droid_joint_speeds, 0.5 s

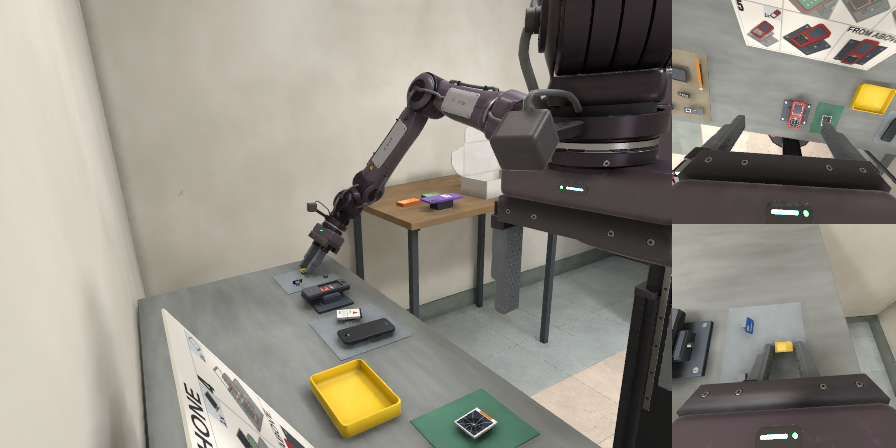R joints 14 107 -83 80 23 21 -74, 339 -712 19, 67 -6 -74, -9 -100 0, 33. L joints 133 19 -120 82 -84 41 144, 527 121 294, 0 0 -100, 0 -100 0, 110. Torso joints 730. Base. Camera 810 267 466, -48 -83 -29, -85 52 -7

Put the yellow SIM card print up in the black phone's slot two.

[0.05, -0.06, -0.16, -0.04, 0.28, -0.07, 0.05, 0.70, 0.00, 0.00, 0.00, 0.00, 0.00, 0.00, 0.00, 0.00, 0.000, 0.000, 0.000, 0.000]
